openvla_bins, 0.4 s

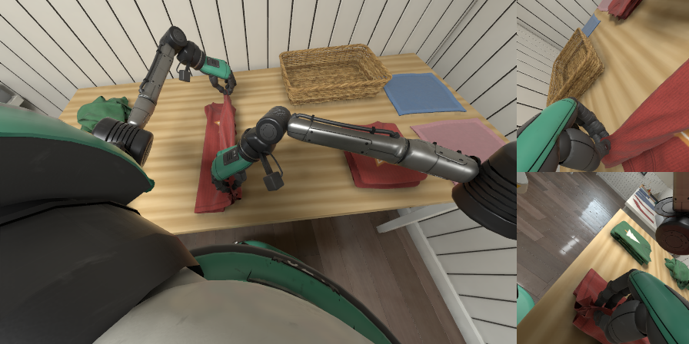R -69 39 465, 2 50 86, -99 13 -6, 1, tips 17 44 121, 22 60 125, 5 60 125, -13 55 122, -28 57 109. L -125 -307 664, 5 31 95, -99 16 0, 0, tips 14 -44 121, 17 -58 125, 4 -54 123, -12 -52 122, -27 -53 110. Base. Head 26 54. Camera 492, -5 -50 -87

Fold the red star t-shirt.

148 133 141 128 128 128 0 128 128 128 128 128 128 128 128 128 128 128 128 128 128 128 148 133 143 128 128 128 0 128 128 128 128 128 128 128 128 128 128 128 128 128 128 128 128 128 128 128 128
